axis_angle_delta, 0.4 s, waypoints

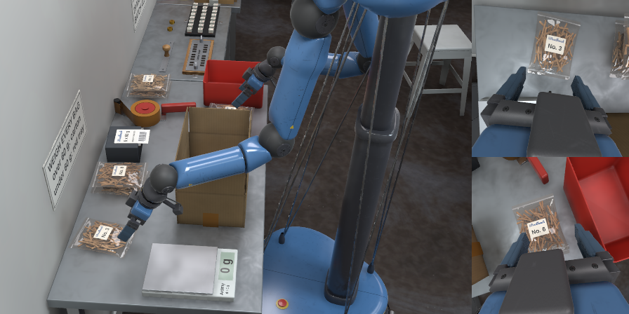R 368 -233 915, 57 0 -82, 1 -100 1, 94. L 506 452 896, 50 4 -87, 7 -100 0, 94. Base. Camera -62 1486 2112, 19 -74 -64, -96 -26 2

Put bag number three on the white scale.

right position: -0.1 0.1 0.1; rotation: -0.41 -0.91 -0.01 0.1
left position: 7.1 0.6 -3.3
base: 0.0 0.0 0.0
